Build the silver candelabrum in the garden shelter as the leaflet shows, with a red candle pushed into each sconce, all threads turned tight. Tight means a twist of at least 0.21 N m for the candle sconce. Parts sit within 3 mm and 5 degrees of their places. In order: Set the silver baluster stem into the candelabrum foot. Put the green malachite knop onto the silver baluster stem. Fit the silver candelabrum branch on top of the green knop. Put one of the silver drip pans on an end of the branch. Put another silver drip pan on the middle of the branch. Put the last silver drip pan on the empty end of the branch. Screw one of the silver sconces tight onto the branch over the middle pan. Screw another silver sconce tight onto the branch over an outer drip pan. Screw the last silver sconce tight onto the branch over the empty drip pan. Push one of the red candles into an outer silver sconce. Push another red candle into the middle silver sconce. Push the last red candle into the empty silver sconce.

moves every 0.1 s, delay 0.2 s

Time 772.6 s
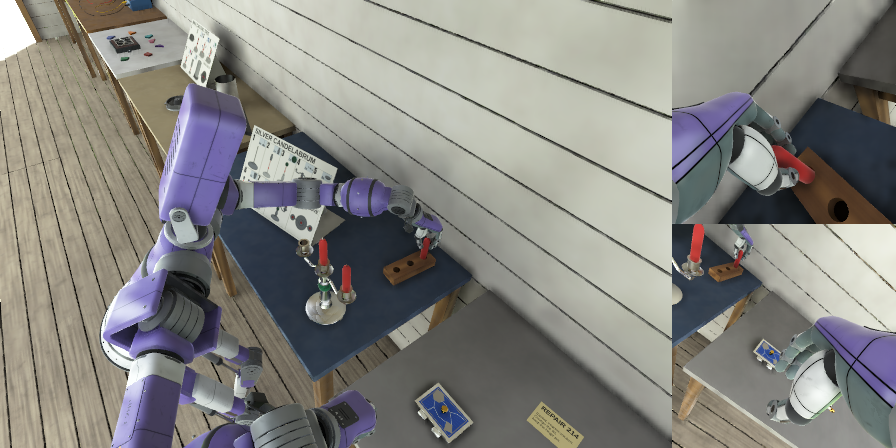C544 R502675306500600499577500564035t514522624i524572625m506572625r490540566e426668279 L571734467499600500402500482014t515469624i524440625m506440625r490459557e476695485

L497453498500511500500e502477508
L495452498500516500500r500499499
L491450496500518500500
L487451494499518500500
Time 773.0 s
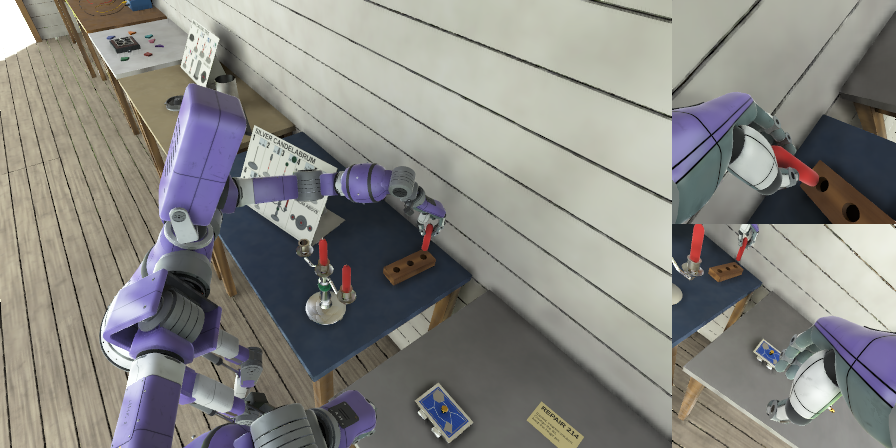C544 R502675306500600500577500564035t514522624i524572625m506572625r490540566e426668279 L571717467500600501400500490014t515469624i524440625m506440625r490458556e477687487

L482455493499518500500
L477457491500518500500
L470462489500518500500
L464466487500518500500
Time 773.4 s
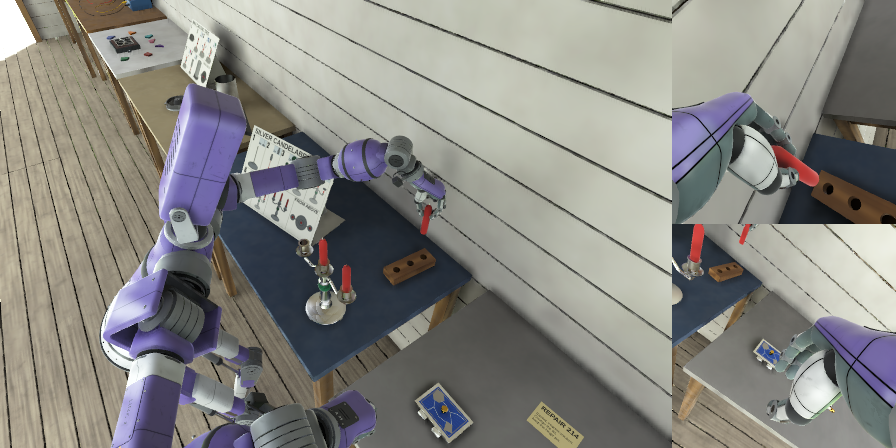C544 R502675306500600500577500564035t514522624i524572625m506572625r490540566e426668279 L565696464501600500402501518013t515469624i524440625m506440625r490457556e477679491

L460474487500518500500e489496517
L457479486499519500500
L453484487499519501500
L452489487499518501500
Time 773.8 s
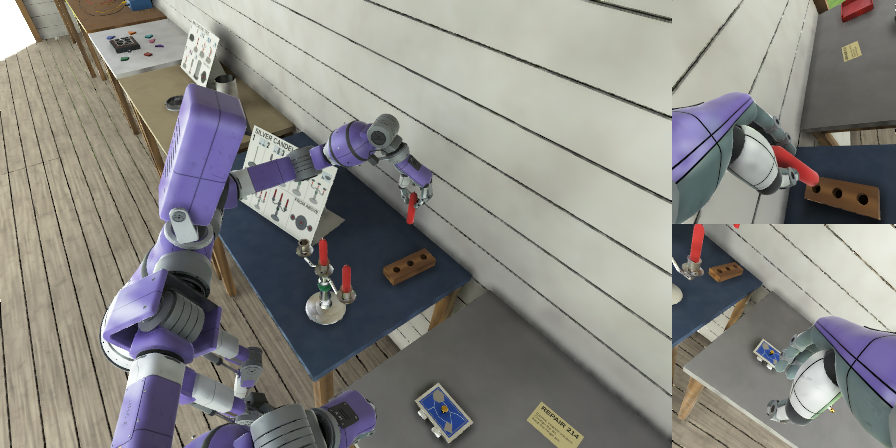C544 R502675306500600500577500564035t514522624i524572625m506572625r490540566e426668279 L550681459502600501410502543013t515469624i524440625m506440625r490457556e473675497

L452493487499518501500
L450495488500518501500
L450497489500518501500
L450499489499519501500
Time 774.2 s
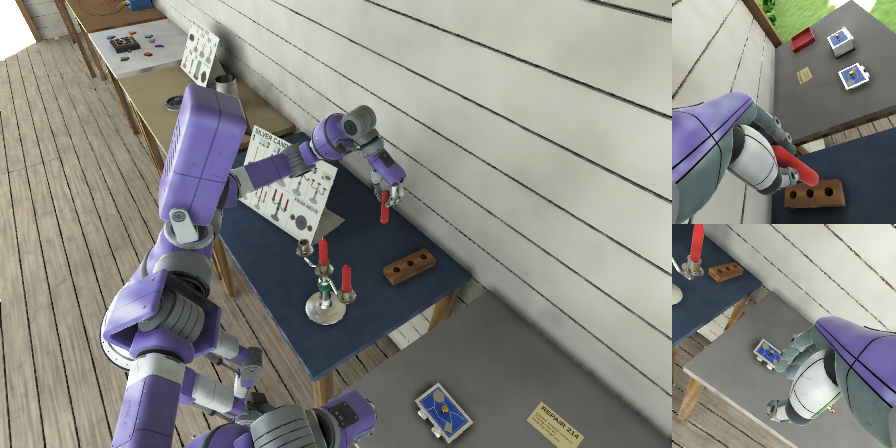C544 R502675306500600500577500564035t514522624i524572625m506572625r490540566e426668279 L530676453503600499426503567013t515469624i524440625m506440625r490457556e468677503

L450501489499519502500
L451503490499518502500e487506512
L450504491499518501500
L450506491499518501500
